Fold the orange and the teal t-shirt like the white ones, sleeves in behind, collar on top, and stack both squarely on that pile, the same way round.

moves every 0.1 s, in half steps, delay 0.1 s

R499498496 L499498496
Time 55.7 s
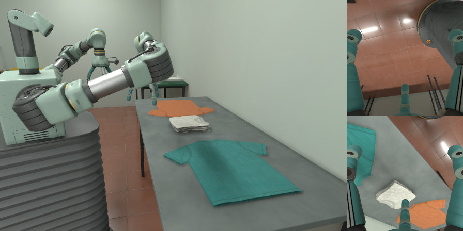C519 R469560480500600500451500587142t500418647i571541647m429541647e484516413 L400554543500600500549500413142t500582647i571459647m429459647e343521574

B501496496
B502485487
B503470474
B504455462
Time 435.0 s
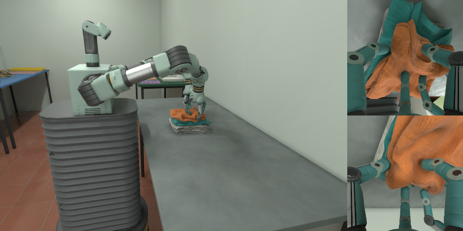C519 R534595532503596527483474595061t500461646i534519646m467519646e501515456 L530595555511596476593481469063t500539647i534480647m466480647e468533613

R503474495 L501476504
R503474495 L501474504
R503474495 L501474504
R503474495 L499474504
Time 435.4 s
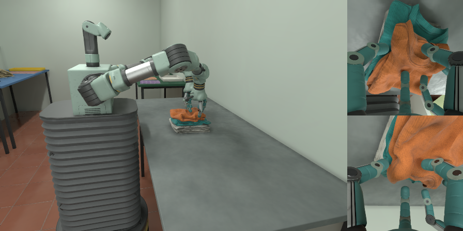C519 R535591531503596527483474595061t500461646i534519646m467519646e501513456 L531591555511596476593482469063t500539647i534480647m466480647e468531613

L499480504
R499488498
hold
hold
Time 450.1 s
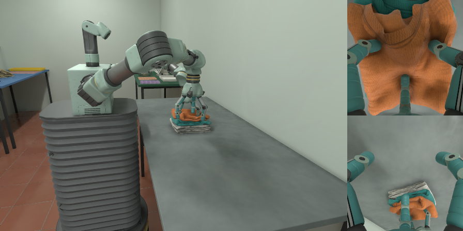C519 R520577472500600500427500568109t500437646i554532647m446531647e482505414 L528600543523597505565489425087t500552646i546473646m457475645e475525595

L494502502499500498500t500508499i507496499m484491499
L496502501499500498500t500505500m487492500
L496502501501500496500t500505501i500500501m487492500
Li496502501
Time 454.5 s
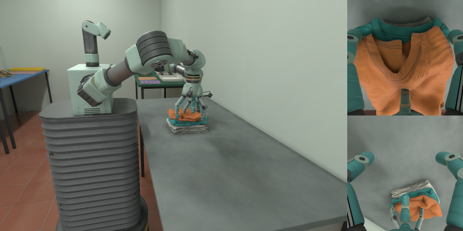C519 R520577472500600500427500568109t500437646i554532647m446531647e483505414 L535602544507600501567497425142t500582646i571459646m430459647e478530589

L499478503m505503502
L499470503m504503502
L499460503m502502502
L499454503m501501501
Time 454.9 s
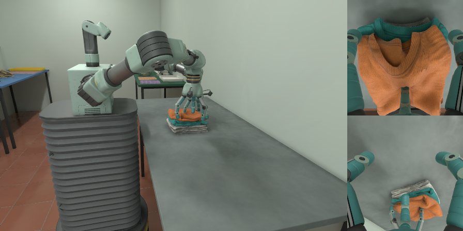C519 R520577472499600500427500568109t500437646i554532647m446531647e483505414 L535598544507600502567496425142t500582646i571459646m433462648e478528589

L498448501m498498499
L498444501m496497498
L496446501
L496448501
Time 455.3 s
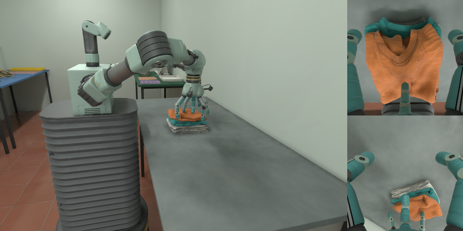C519 R520577472500600500427500568109t500437646i554532647m446531647e482505414 L535590544508600502567496425142t500582646i571459646m431460648e476523588

L496454501
L498460501
L498468501
L496474501
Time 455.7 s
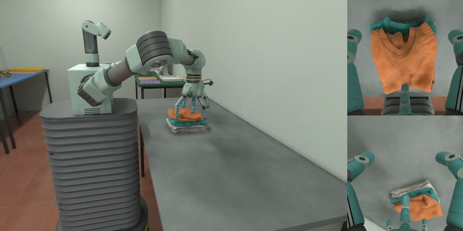C519 R520577472500600500427500568109t500437646i554532647m446531647e482505414 L535583544508600502567496426142t500582646i571459646m429459647e475519588

L496482501
hold
hold
hold
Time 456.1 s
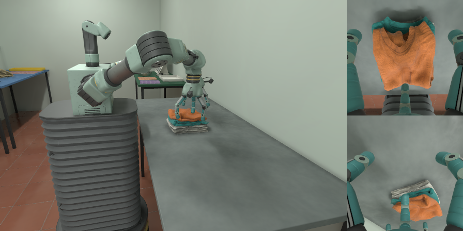C519 R520577472499600500427500568109t500437646i554532647m446531647e482505414 L535581544508600502567496425142t500582646i571459646m429459647e475517587

hold
hold
L497498503
L496498506
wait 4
L504498505499490498500t500497501i497501501m502501501
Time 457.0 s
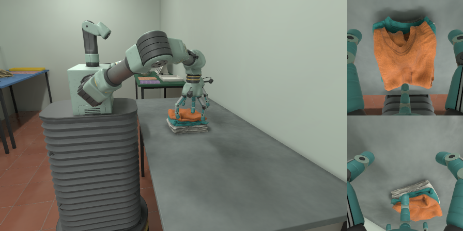C519 R520577472500600500427500568109t500437646i554532647m446531647e482505414 L535581545508600502567496425142t500582646i571459646m429459647e475517587

L509498510498480494500t500492503i490505504m509505503
L515498514496470493500t500495500i495502500m504502499
L515498514496468493500t500497499
L515498514496466493500i500500498m499500498
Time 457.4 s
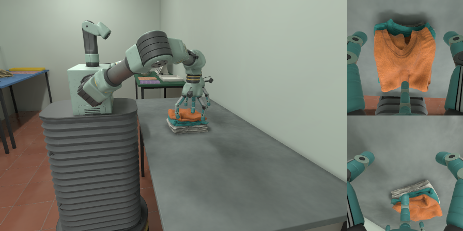C519 R520577472500600500427500568109t500437646i554532647m446531647e482505414 L537581546510599501574493433134t500575648i564463648m436463648e475517588

L513498515496468493500t500498499i499501499m502501499
L513498513496468493500t500497500i497502500m504502500
L513500513494468494500t500496500i497502500m504502500
L512500511496468493500t500496500i497502500m504502500
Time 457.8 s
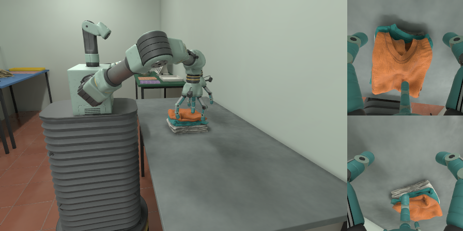C519 R520577472500600500427500568109t500437646i554532647m446531647e482505414 L540581548513599501585489449130t500573646i563463647m438464647e475518589

L511500513496466493500i497502500m504502500
L510500512496466493500t500497500i497502500m504502500
L507500510496466495500t500497500i497502500m504502500
L507500508496468495500t500497500i497502500m504502500
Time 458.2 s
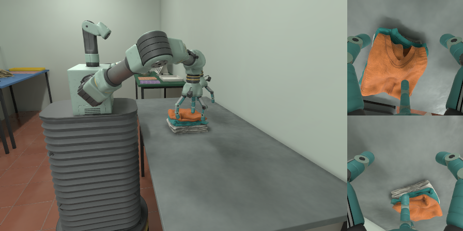C519 R520577472500600500427500568109t500437646i554532647m446531647e482505414 L543581550517599501593484466121t500569647i559466647m442466647e475519590

L507500508496468493500t500493500i497502500m504503500
L507500508496468493500t500497500i497502500m504503500
L507500508496468493500t500494500i496502500m504503500
L504500507494468494500t500499500m504502500
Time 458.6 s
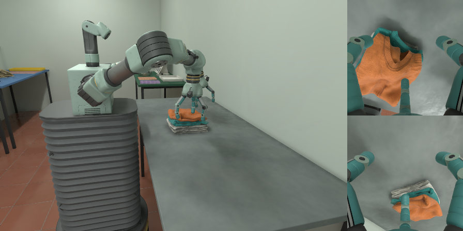C519 R520577472500600500427500568109t500437646i554532647m446531647e482505414 L544582551520598502597481485111t500563647i556468647m446469647e475520591

L504502507496468493500t500494500i493504500m504502500
L502502506496468493500t500496500i496502500m504502500
L501502504496468493500t500494500i496502500m504502500
L499502503496468493500t500493500i496502500m504503500
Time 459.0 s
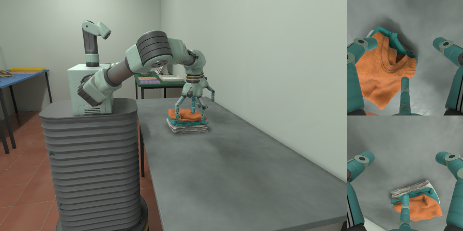C519 R520577472500600500427500568109t500437646i554532647m446531647e482505414 L546582552523597504597477503100t500558647i550471647m451471647e475520591

L499502503496468493500t500498500
L496508501496478495500t500499500i496502500m502502500
L498514501t500499500i497502500
L496522501t500498500m501500500
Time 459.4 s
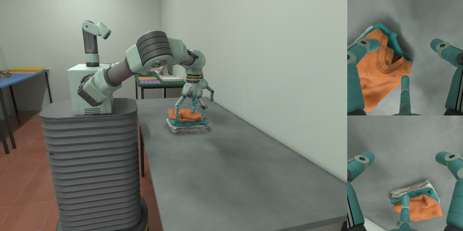C519 R520577472500600500427500568109t500437646i554532647m446531647e482505414 L546584552526597506594474520092t500554647i547473647m454474647e475521592

L498530501t500497500i494504500m507504500
L496536501t500499500i499500500m501500500
L496540501500500500500
L496538501i502499500
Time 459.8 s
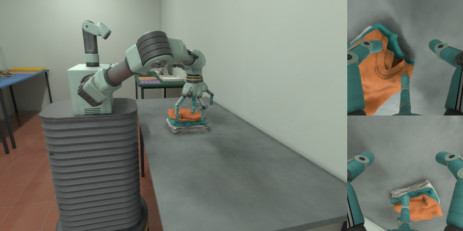C519 R520577472499600500427500568109t500437646i554532647m446531647e482505414 L546589552526597505594474520085t500552647i543475647m457476647e475524593

L496536501
L499530503
L497524503
L497522503
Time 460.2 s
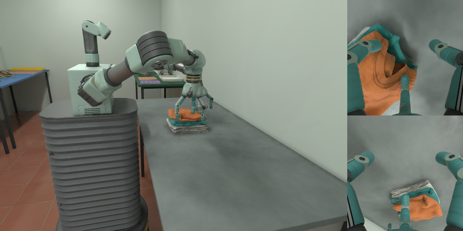C519 R520577472499600500427500568109t500437646i554532647m446531647e482505414 L546595552526597506594474520088t500552647i544474647m456474647e476527593

L496520501
L496518501
L498516501
L496514501
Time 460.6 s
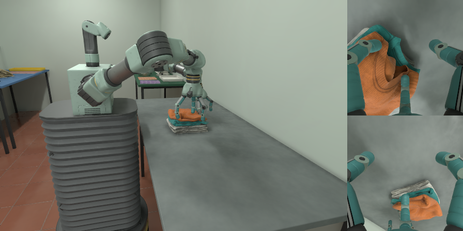C519 R520577472500600500427500568109t500437646i554532647m446531647e482505414 L546599552526597506594474520088t500552647i544474647m455474647e477530593

L498512501t500504500i504498500m496498500
L498508501t500505500i505497500m495497500
L500502500t500503500i504498500
L501500497t500504500i506497500m493496500
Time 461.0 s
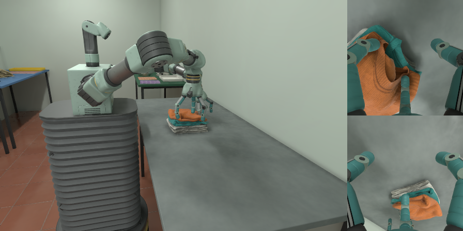C519 R520577472500600500427500568109t500437646i554532647m446531647e482505414 L546601552525597506594474520095t500556647i548472647m453473647e477531593

L503498497m493496500
L503498495t500506500i505497500m491495499
L503496497t500504500
L501496497t500505500i505497499m492495499
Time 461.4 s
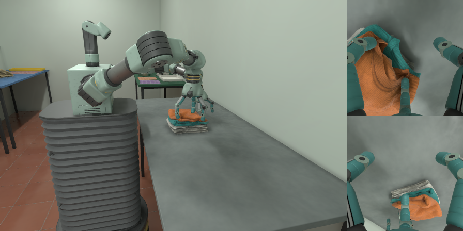C519 R520577472500600500427500568109t500437646i554532647m446531647e482505414 L547601552525597506594474520106t500560647i553470647m446469647e477532592

L501496497
L501496497t500505500i507496499m493495499
L501498497t500503500
L501498497t500505500i508495500m493496499
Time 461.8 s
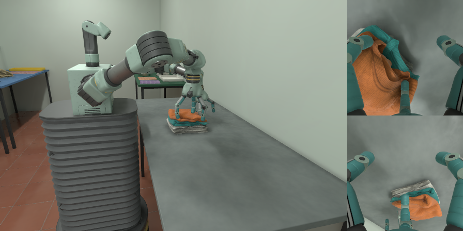C519 R520577472499600500427500568109t500437646i554532647m446531647e482505414 L548601551525597506594474520119t500565647i558467646m440465646e478532591

L503498497t500503500m495498500
L503496497t500505500i507496500m494497500
L503496497t500504500m495498500
L501496497t500505500m495498500
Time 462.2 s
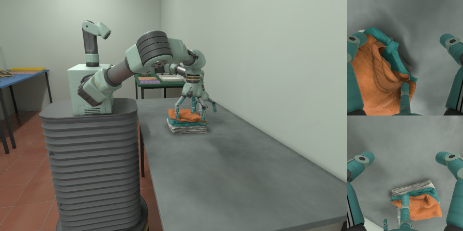C519 R520577472500600500427500568109t500437646i554532647m446531647e482505414 L549601550525597506594474520133t500571647i566462646m434461646e478532590

L501498497t500505500m495498500
L501498497t500504500
L501498497t500505500i501499501m496498500
L502496499
